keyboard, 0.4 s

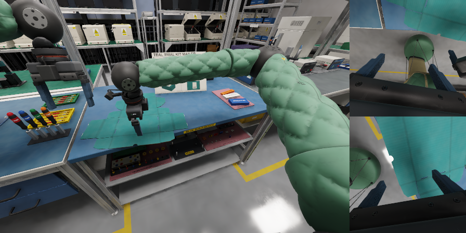R -146 340 392, -2 99 17, -14 -17 97, 110. L -326 209 325, 4 97 -25, 99 0 14, 104. Base. Head -8 38. Camera 456, 0 62 78, 100 0 0

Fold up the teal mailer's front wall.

R> f43 s4 x40 L> a1 f37 w90 k6 l1
